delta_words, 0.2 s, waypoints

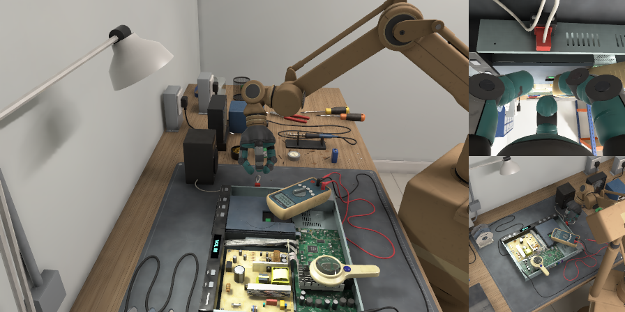R 72 582 915, 5 79 -61, 86 -34 -37, 24, tips 0 -26 119, 21 12 119, -14 8 115. Camera 1471, 0 51 86, 100 0 0

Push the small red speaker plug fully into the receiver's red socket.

R right 1 up 33 away 13 tipaway 0 open 7t500500500i501501500m493504504
